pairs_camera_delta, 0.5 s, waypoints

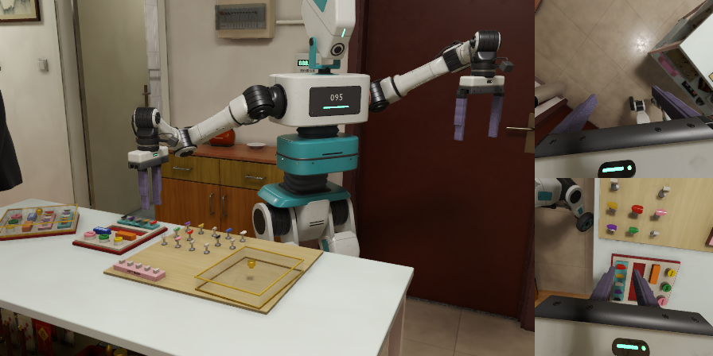R -351 76 1467, -1 97 25, -45 22 -87, 42. L 604 -126 1402, 0 97 25, -90 11 -43, 128. Base. Camera 538, 0 -97 -25

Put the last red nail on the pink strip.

R: position x=+111 y=+37 z=-58 rotation rx=+0.1 ry=+2.9 rz=+0.3 | L: position x=+0 y=+0 z=-1 | base forward=+0 left=+0 turn_left=+0.0
